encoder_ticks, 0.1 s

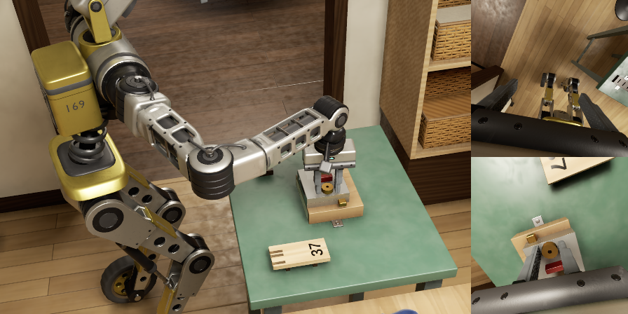R joints 78 84 -77 96 -91 91 -54, 387 -475 904, 0 0 -100, -91 41 0, 33. L joints 145 43 -114 106 -49 96 -124, 360 183 1136, 0 0 -100, 0 -100 0, 110. Torso joints 363. Camera -181 -1343 1873, 29 71 -64, 90 -43 -7
2931,3002,1169,3141,1011,3078,1434,33,3697,2538,753,3249,1489,3142,641,110,363

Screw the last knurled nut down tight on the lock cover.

2919,3003,1182,3142,1010,3080,1115,33,3697,2537,753,3248,1489,3143,640,110,363
